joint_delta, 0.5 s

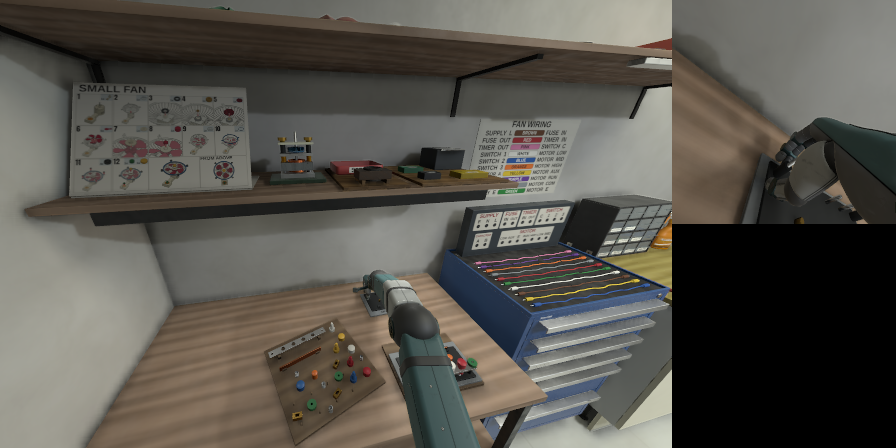R joints 2 63 53 17 0, 860 -9 34, 16 0 -99, 99 -3 16, 24, tips 16 26 124, 21 67 126, 8 63 123. Torso joints 568. Base. Camera 35 168 736, 92 -4 -39, -4 -100 0

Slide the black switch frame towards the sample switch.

R500493515493500490t499500501i500500500m497481490 B500500500
